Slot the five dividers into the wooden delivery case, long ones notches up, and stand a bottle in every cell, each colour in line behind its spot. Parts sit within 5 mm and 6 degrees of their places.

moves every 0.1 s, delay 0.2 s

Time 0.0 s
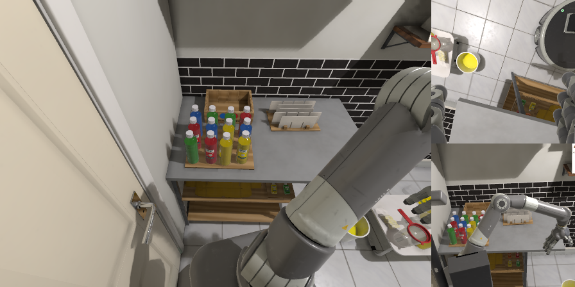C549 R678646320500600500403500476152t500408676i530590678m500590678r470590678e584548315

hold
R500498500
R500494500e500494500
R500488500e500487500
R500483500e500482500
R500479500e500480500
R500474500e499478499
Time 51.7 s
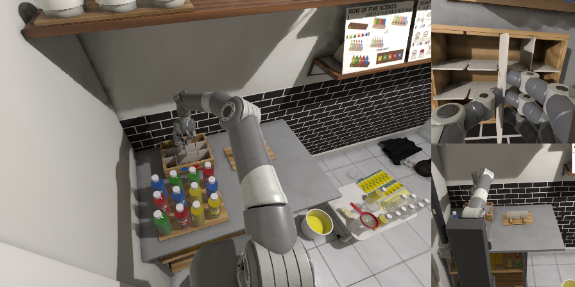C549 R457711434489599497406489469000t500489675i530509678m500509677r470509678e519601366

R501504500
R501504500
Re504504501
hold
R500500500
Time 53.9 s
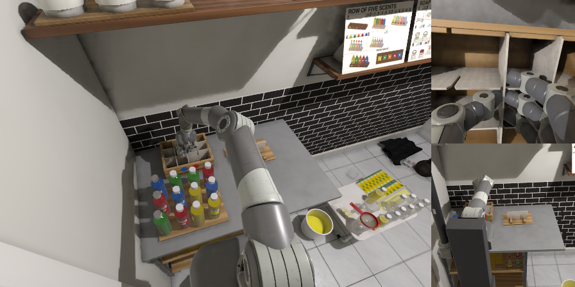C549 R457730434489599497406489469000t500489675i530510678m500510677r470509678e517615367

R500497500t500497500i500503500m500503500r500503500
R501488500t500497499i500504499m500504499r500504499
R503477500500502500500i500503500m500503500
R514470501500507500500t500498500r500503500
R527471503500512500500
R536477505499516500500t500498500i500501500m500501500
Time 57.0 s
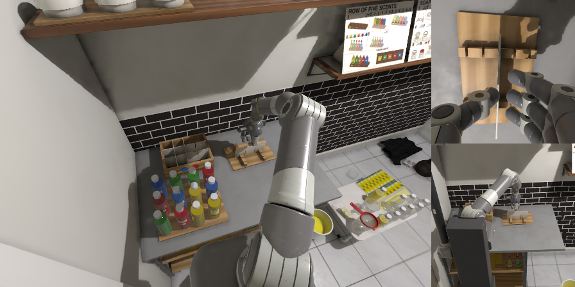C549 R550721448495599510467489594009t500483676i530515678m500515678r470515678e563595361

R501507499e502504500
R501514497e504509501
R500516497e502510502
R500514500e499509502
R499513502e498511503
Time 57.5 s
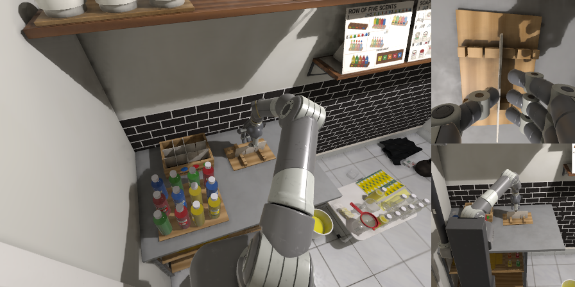C549 R551725447496599510466489594009t500483676i530515678m500515678r470515678e563598362

R498512503e498511502
R499506502e499507502
hold
hold
R500500500t500505499i500496500m500497500r500496500
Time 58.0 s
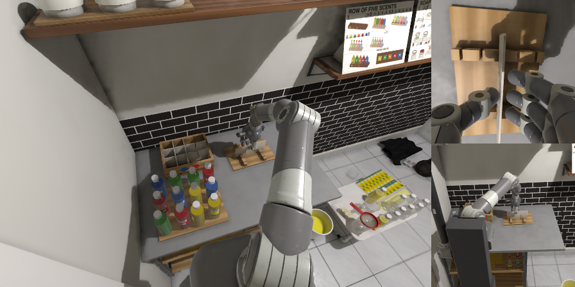C549 R550730448496599510466489593009t500483676i530515678m500515678r470515678e562602362

Rt500506499i500495500m500496500
Rt500505500r500496500
Rt500504500i500495500m500496500r500495500
Rt500499500i500498500m500496500
Ri500500499m500496500r500499500
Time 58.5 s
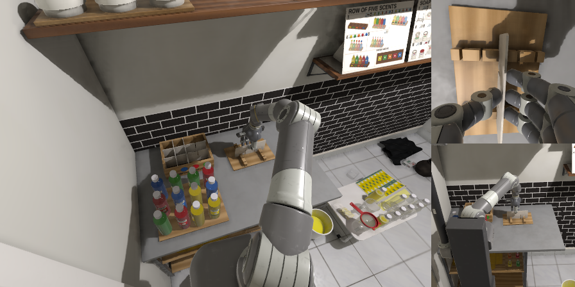C549 R550730448496599511466489593002t500487676i530511678m500512678r470512678e563602363

Rt500505498i500497499m500499499r500498499
Rt500515494i500493497m500496498r500494497
Rt500524489i500488495m500492496r500489495
R500498500t500524487i500487494m500489495r500488494
R500489500t500523488
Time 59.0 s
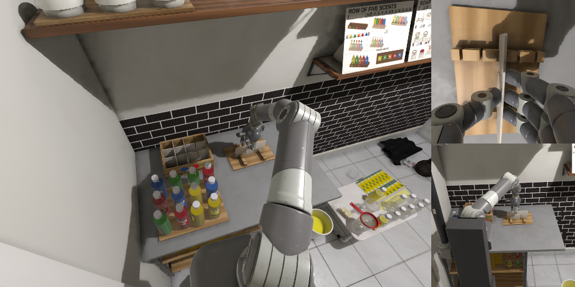C549 R550730448496599511466489593000t500487676i530510678m500510678r470510678e563602363

R500479500
R497471500500498499500m500489495
R492468499500495500500i500486494
R482469498500490500500
R473473497500485500500
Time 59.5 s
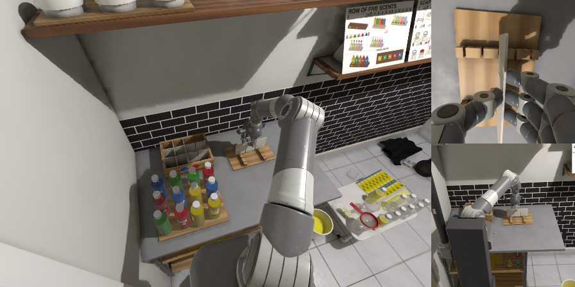C549 R549720448496599511464488593000t500489675i530509678m500510677r470510677e562593361

R468478497500483500500
R468483497499482500500
R469487497499482500500
R469488497500482500500
R468488497500482500500e494497501
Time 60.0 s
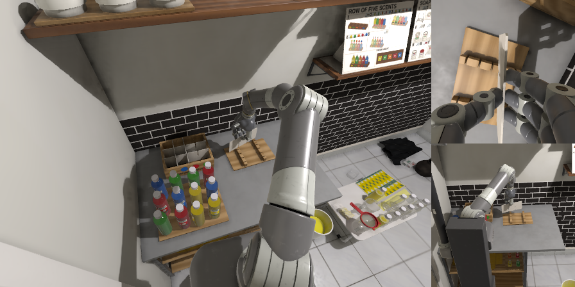C549 R536708447493599510441488580000t500489675i530509678m500510677r470510677e559586359

R468489497500482500500
R469491496499483501500
R468492497499482501500
R468492497500482500500
R469492497500483500500
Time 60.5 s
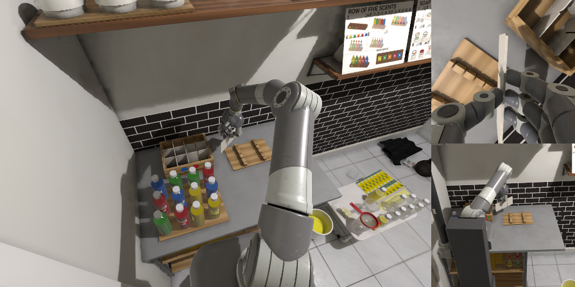C549 R516702444490599506416488552000t500489675i530509678m500510677r470510677e553585360

R468492497500482500500
R468493496500482500500
R468493497500482500500
R469494497500482501500
R468496496500483501500
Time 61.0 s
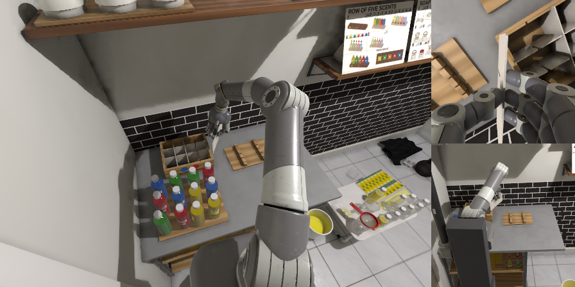C549 R498698442489599502403488520000t500489675i530509678m500510677r470510677e545585362

R469498497500483500500
R469501497500482500500
R468505497500482500500
R471514497500484500500e483520506
R476521498500487500500
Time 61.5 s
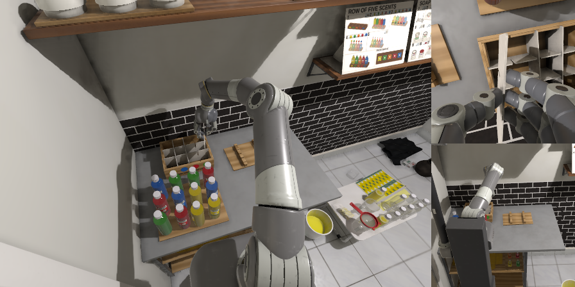C549 R481697440488599498402488485000t500489675i530509678m500510677r470510677e535590364

R487523499500493500500
R495520499501498500500
R500511499
hold
R501499501500500501500
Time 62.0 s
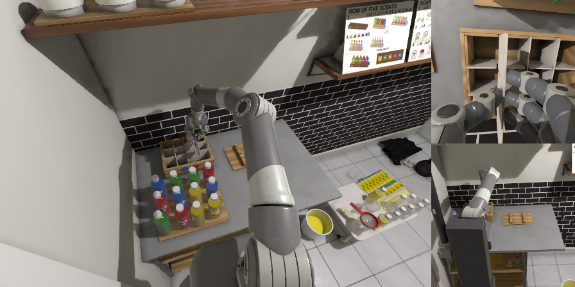C549 R472707439489599496405488470000t500489675i530509678m500510677r470510677e530598366

hold
hold
R500500500
R500502500t500521489i500486493r500488495
R500504501500500499500
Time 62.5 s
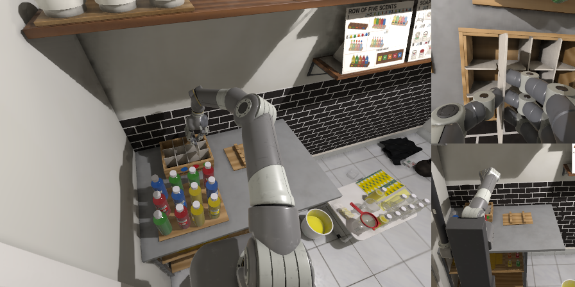C549 R472707439488599496405487470000t500489675i530509678m500510677r470510677e530599366

R500505501499501499500
R500505500
R500505500
R500504500
R500504500
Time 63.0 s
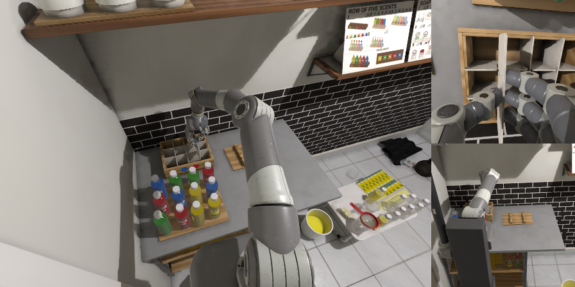C549 R473709439489599495405488471000t500489675i530509677m500509677r470510678e529601367

R500505500
R500505500
R500504500
hold
hold
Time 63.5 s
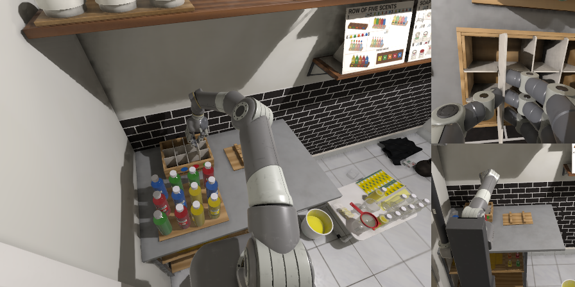C549 R473712439489599495405488471000t500489675i530509677m500509677r470510678e529603367

hold
R500509500
R500519500
R499527499501500499500
R500528500
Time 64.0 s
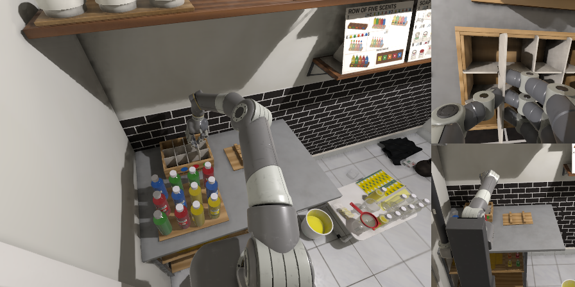C549 R472715440489599495405488471000t500489675i530509677m500509677r470510678e528604367

R500526499
R500521500
R500515501
R500509500
R500503500
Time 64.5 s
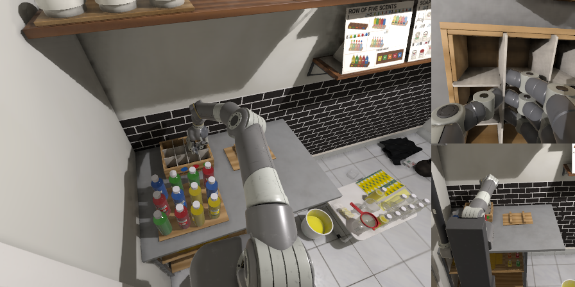C549 R472730439490599496405489471000t500489675i530509677m500509677r470510678e525614368

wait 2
Rt500511495i500493497m500494498r500494498
R500500500t500499500i500499500m500499500r500499500
R500499500t500498500i500501500m500502500r500501500
R500497500t500498500i500503500m500503500r500503500
R501487500t500498500i500504500m500504500r500504500
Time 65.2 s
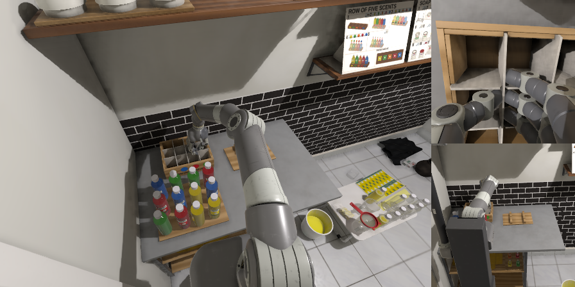C549 R472730439490599496405489471000t500487676i530510678m500510678r470511678e525614368

R500475499500501500500m500503500
R500461495501502500500t500498500i500502500m500501500e512467497
R500452489501504500500t500498500i500502500m500501500e517457494
R501449483502507500500t500498500m500501500r500501500
R500450477502509500500t500498500
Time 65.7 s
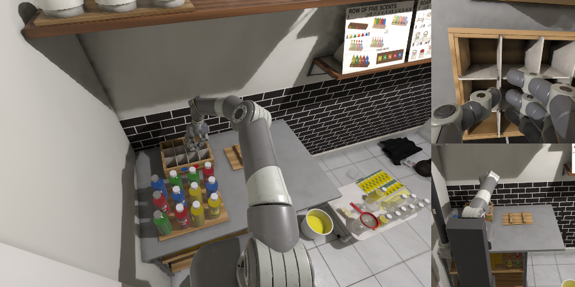C549 R473714437489599498404489474006t500485676i530514678m500514678r470514678e531600366

R499452472502510500500
R500454470503512500500
R500456467504513500500m500501500
R500462467503513500500
R499483475502510500500
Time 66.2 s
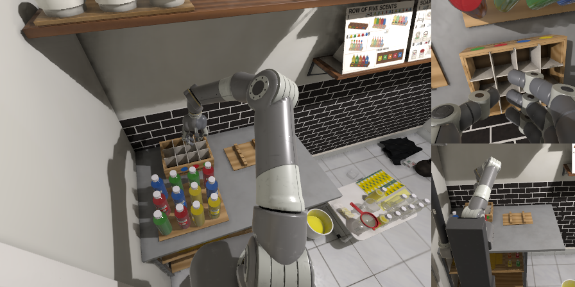C549 R472688422490599508401490494009t500483676i530515678m500515678r470515678e537568354

R500503486501506499500
R500509495
hold
hold
R500499499
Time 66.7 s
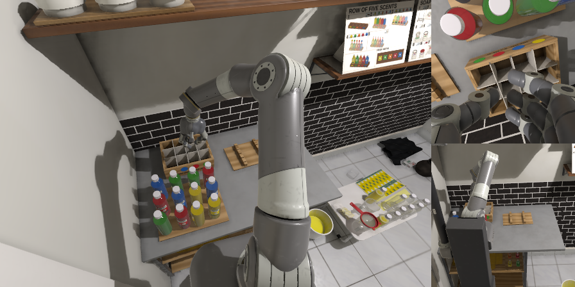C549 R473685414491599512401491504009t500483676i530515678m500515678r470515678e536560349

Rt500499501i500501501m500501501r500501500
Rt500489504i500516505m500511504r500516504
Rt500469508i500550507m500535507r500550506
Rt500440504i500578497m500559503r500577497
Rt500434497i500586481m500563497r500586481
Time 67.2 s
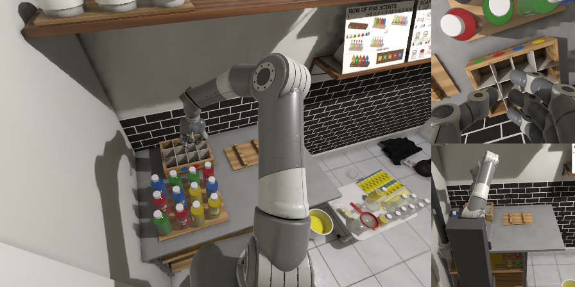C549 R473685414491599512400491504019t500479678i530522681m500521680r470522680e536560349

Ri500559479m500546493r500558480
Ri500531484m500523494
Rt500487495i500514490r500516489
Ri500508493r500512490
Rt500501499i500508493m500497500
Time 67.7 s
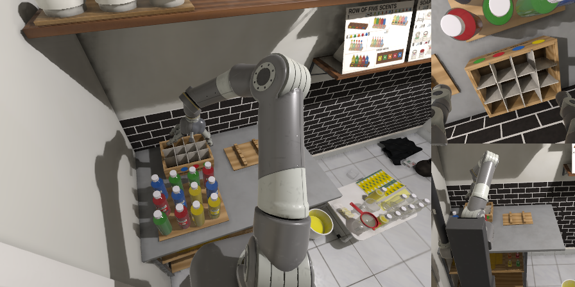C549 R473685414491599512401491504152t500411678i530616665m500589679r470614666e536560349

R500497500t500511500m500489500
R500494500t500512500m500489500
R500491499500501500500t500510499m500490499
R500490497t500508499m500490499e504495496
R500490493501503500500t500507499m500489499
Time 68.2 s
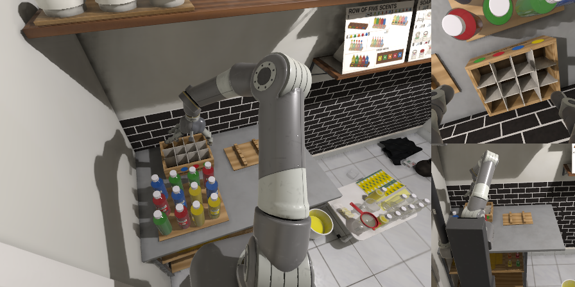C549 R473682414491599512401491505135t500420677i530622659m500578679r470619662e536559348

R501490489501505500500t500506500m500488500
R499492486502505500500t500506500m500488500
R499496483502506500500t500507500m500487500
R500499483502507500500t500508500m500488500
R501500483502507499500t500508500m500488500
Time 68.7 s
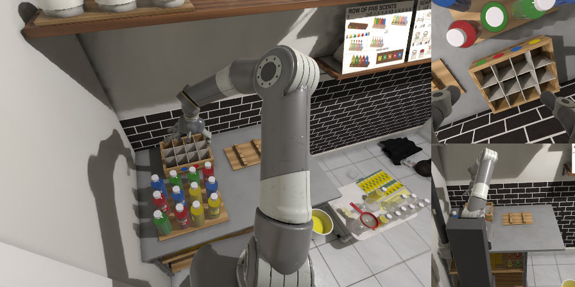C549 R472678409492599515401490511112t500428676i530623659m500563678r470619662e537554344

R500501483502506499500t500509499m500488500
R499502483502506499500t500509500m500488500
R500504483502507499500t500510500m500488500
R499504482502507500500t500510500m500488500
R499505483501507500500t500510500m500488500
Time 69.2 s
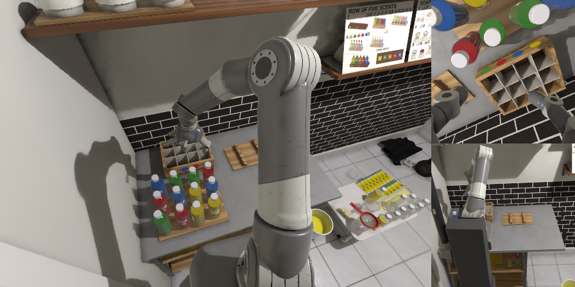C549 R473679399496598520404491526080t500440676i530623659m500543678r470619662e531546336

R500506483501506499500t500509500m500495500
R500508483502506499500t500511500m500495500
R499509483502507499500t500512500m500497500
R499511484502506499500t500512500
R500513486502505499500t500512500
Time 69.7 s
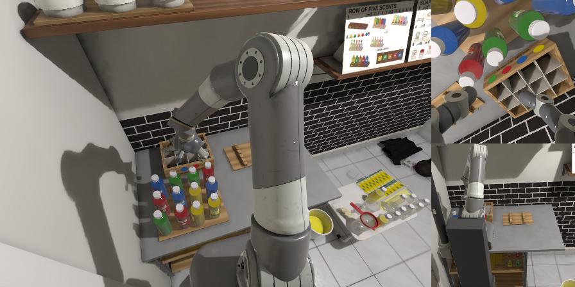C549 R472683389499597524408490538055t500454676i530623659m500532678r470619662e524542331

R500514490501504499500t500502499m500495499e489503503
R500514493500503499500t500509498i500499501m500484496r500503498
R500513497t500502500i500502498m500499500r500505495
R500510499t500510499i500500499m500491498r500503497
R500508499t500502501i500503497m500509502r500504496
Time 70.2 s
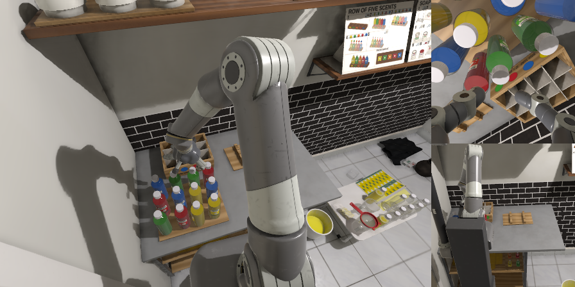C549 R473690384502597525411491544036t500464675i530622660m500523676r470620661e519544331

R500506499i500504496
Ri500503497
R500500501i500503497
Ri500503497
Ri500503497
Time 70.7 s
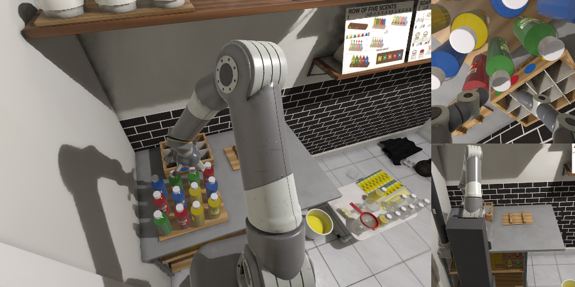C549 R472693384503597525411491544040t500467676i530619662m500530678r470624657e517546333

R500502500
R500509500i500503497
R500517500t500504500i500507494m500497500
R500521500t500505500i500507494m500496500
R500519500501500500500t500505500m500496500
R501511499t500505500m500496500
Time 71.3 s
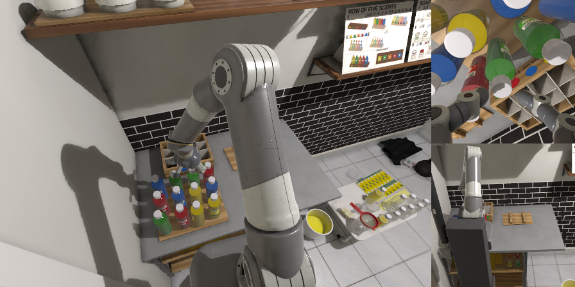C549 R473699384503597525411491544037t500469676i530620662m500529678r470625657e515548335

Rt500505500m500496500
Rt500499500m500496500
Rt500501500m500499500
Rt500509497i500498501m500486496r500497503
Rt500520493i500495505m500474489r500494505
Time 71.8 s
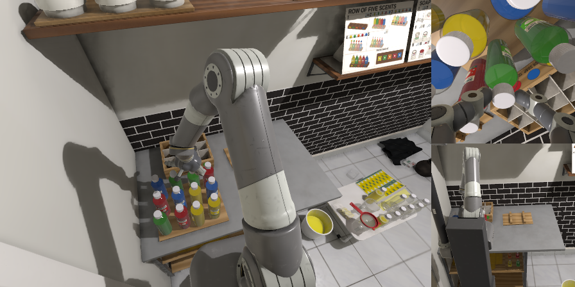C549 R473703384502597526411491544029t500472676i530625657m500525678r470625657e511551337

Rt500526489i500492507m500465483r500493506
Ri500492506r500492506
Rt500525490i500492506m500465484r500492506
R500498500i500492506m500465483r500492506
R500491500i500492505r500492505
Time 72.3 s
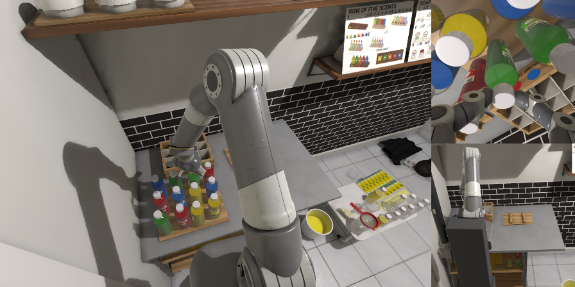C549 R473703384503597526411491544024t500475675i530614665m500523677r470616664e511551337

R500482501i500492505r500492505
R500471504500499500500i500493505r500492505
R500463510500498500500i500492504r500492505
R501461522500496500500i500494503r500492505
R502464533499493500500i500499500r500492504
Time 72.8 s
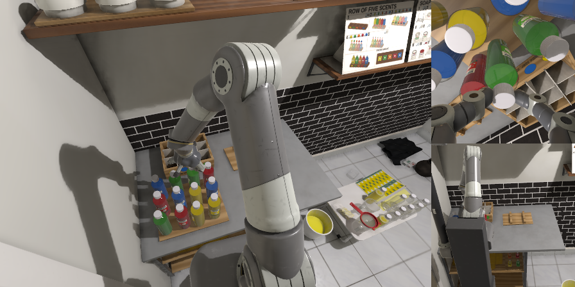C549 R473691387502596526410491542024t500476675i530605672m500523677r470604672e517545332

R502470542499491500500i500497501
R502475547500491500500i500496502e522510514
R501481548500490500500r500497501
R502484549500490501500i500496502
R502487550501490501500
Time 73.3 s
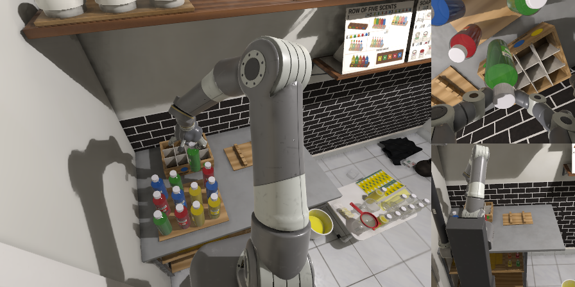C549 R473677406499597526405491529024t500476675i530598675m500523677r470596676e528546335

R503489551501489500500
R502490550501489500500
R502491550501490500500
R502493551501490500500
R502496551501489501500
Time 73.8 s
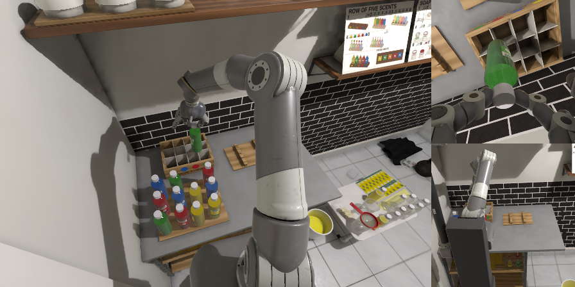C549 R474671437493597524401491507024t500476675i530596676m500523677r470594676e533562350

R502502548501490501500
R502509542501491500500
R500514526501494500500
R500516511
R500509502502500500500
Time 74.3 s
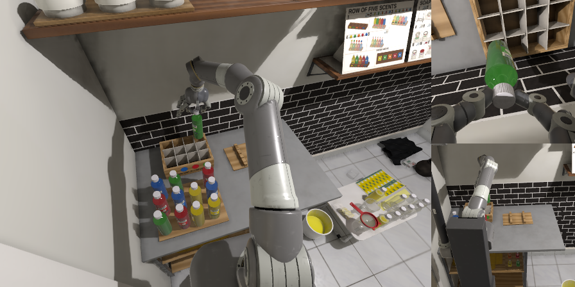C549 R474675460489597522401491490024t500476675i530595676m500523677r470594676e529583361

hold
hold
hold
R500505500e503505502
R500511500
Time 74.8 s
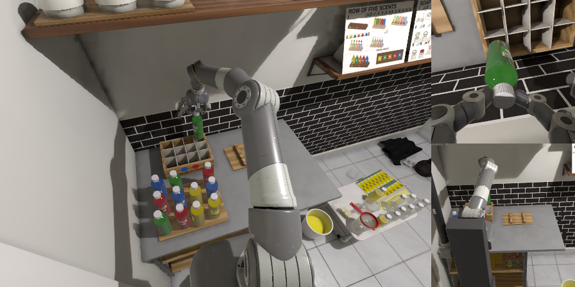C549 R474678461489597523401491490024t500476675i530595676m500523677r470594676e528584362

R501517500
R500520500
R500527499
R500533499
R500533499
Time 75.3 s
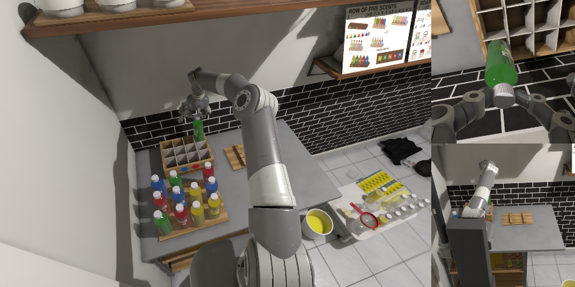C549 R474688461489597523401491490024t500476675i530595676m500523677r470594676e529590364

R500527500
R501517500
R501510499
R501504499
hold
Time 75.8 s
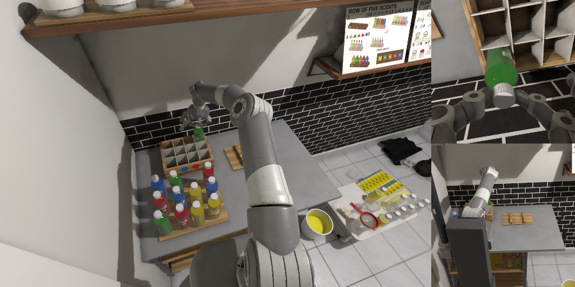C549 R474702461489597523401491490024t500476675i530595676m500523677r470594676e528598366

hold
Rt500518493i500499500m500472488
Rt500506498m500490497
R500499500t500499500i500501500m500501500
R500496500t500498500i500501500m500502500
R500488499t500497500m500503500
R499479496t500496500m500503500
R495473484499503500500t500494500i500514492m500505500r500515492
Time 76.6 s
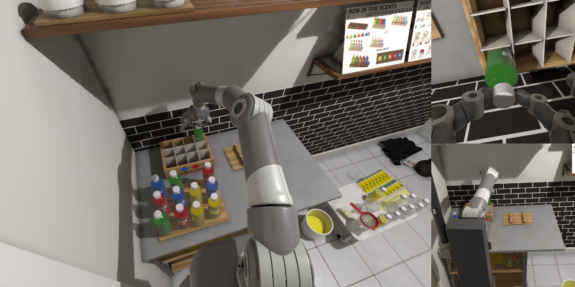C549 R474702461489597523401491490029t500474676i530596676m500525678r470594676e528598366

R491474471497505500500i500520487m500504500r500520489
R488480461496507500500t500497500i500521487r500522487e504466488
R486486455495508500500i500516489r500518488
R485491453495508500500i500510492r500512491
R485493452495508500500i500506495r500507494
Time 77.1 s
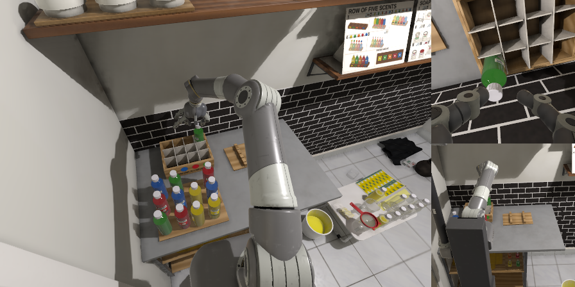C549 R470689447490597521400490499040t500467676i530616664m500530678r470614665e530578360

R485495452495508500500i500504496
R485495453495508500500r500501499
R485496453495508500500r500504496
R485497452495508501500i500501499e497482488
R485497452495508501500r500504496
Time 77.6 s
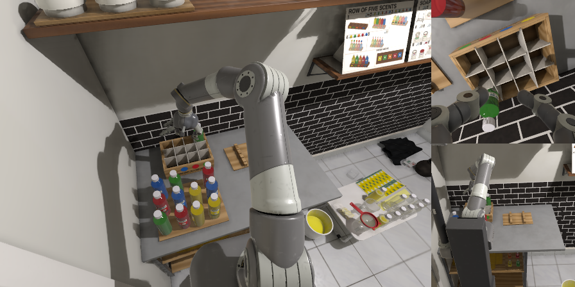C549 R462685421493599515402490515040t500467676i530624657m500531678r470621660e527564351

R486498453495508501500r500504496
R485500453495508501500
R485503453495508501500
R486508455495507502500
R488513461496506502500
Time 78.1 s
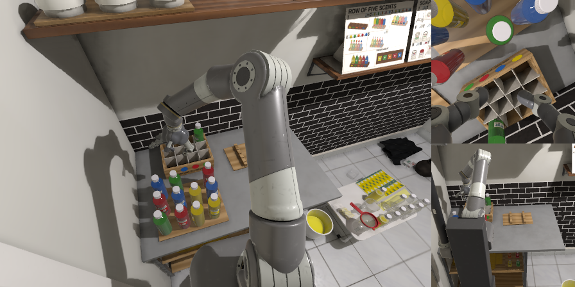C549 R455685397493599509405490530040t500467676i530624657m500531678r470622660e524556345

R493517475497504501500
R497518489
R499512497
R500504499
hold
